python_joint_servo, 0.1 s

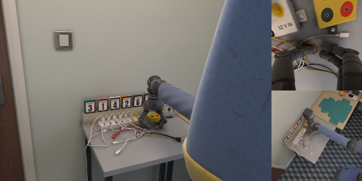R joints 23 9 19 70 7 -95 100, 800 -538 3, -1 0 -100, -62 -79 0, 16, tips 0 -20 159, 15 18 160, -15 18 160. Torso joints 937. Base. Camera 48 349 602, 67 -67 -31, -70 -72 4
arm.servo_j([0.400, 0.163, 0.333, 1.222, 0.120, -1.655, 1.749])
arm.gripper.move(0.016)
arm.move_thumb(0.000, -0.020, 0.159)
arm.move_index(0.015, 0.018, 0.160)
arm.move_middle(-0.015, 0.018, 0.160)
torso.move(0.937)
base.move(0.000, 0.000, 0.000)

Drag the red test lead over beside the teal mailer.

arm.servo_j([0.397, 0.159, 0.343, 1.229, 0.113, -1.651, 1.739])
arm.gripper.move(0.010)
arm.move_thumb(0.000, -0.015, 0.159)
arm.move_index(0.015, 0.013, 0.161)
arm.move_middle(-0.015, 0.013, 0.161)
